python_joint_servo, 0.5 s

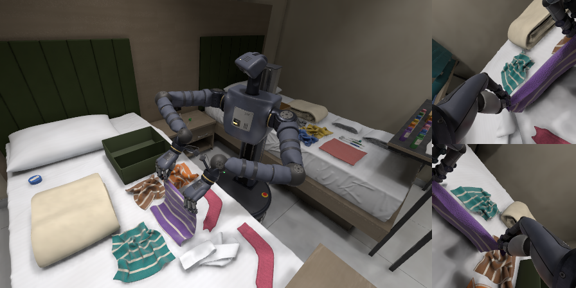R joints 96 30 -103 102 49 -74 81, 605 -103 744, 9 -10 -99, 100 -3 9, 0, tips 15 43 125, 22 51 126, 5 51 127, -12 47 122, -28 49 109. L joints 74 33 -73 92 47 -67 37, 648 105 743, 12 7 -99, -93 37 -9, 0, tips 17 -40 125, 22 -52 126, 7 -50 126, -13 -47 122, -28 -49 109. Torso joints 465. Base. Camera 1055 478 1437, -68 -47 -56, -60 79 7
right.servo_j([1.668, 0.532, -1.805, 1.779, 0.855, -1.297, 1.417])
right.gripper.move(0.000)
right.move_thumb(0.015, 0.043, 0.125)
right.move_index(0.022, 0.051, 0.126)
right.move_middle(0.005, 0.051, 0.127)
right.move_ring(-0.012, 0.047, 0.122)
right.move_little(-0.028, 0.049, 0.109)
left.servo_j([1.289, 0.577, -1.282, 1.613, 0.823, -1.171, 0.649])
left.gripper.move(0.000)
left.move_thumb(0.017, -0.040, 0.125)
left.move_index(0.022, -0.052, 0.126)
left.move_middle(0.007, -0.050, 0.126)
left.move_ring(-0.013, -0.047, 0.122)
left.move_little(-0.028, -0.049, 0.109)
torso.move(0.465)
base.move(0.000, 0.000, 0.000)

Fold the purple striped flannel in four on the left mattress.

right.servo_j([1.607, 0.531, -1.818, 1.865, 0.836, -1.346, 1.492])
right.move_thumb(0.021, 0.085, 0.100)
right.move_index(0.018, 0.028, 0.114)
right.move_middle(0.005, 0.036, 0.119)
right.move_ring(-0.013, 0.048, 0.122)
right.move_little(-0.028, 0.050, 0.109)
left.servo_j([1.223, 0.636, -1.303, 1.731, 0.799, -1.210, 0.703])
left.move_thumb(0.021, -0.083, 0.100)
left.move_index(0.019, -0.026, 0.113)
left.move_middle(0.005, -0.038, 0.119)
left.move_ring(-0.013, -0.048, 0.122)
left.move_little(-0.028, -0.050, 0.109)
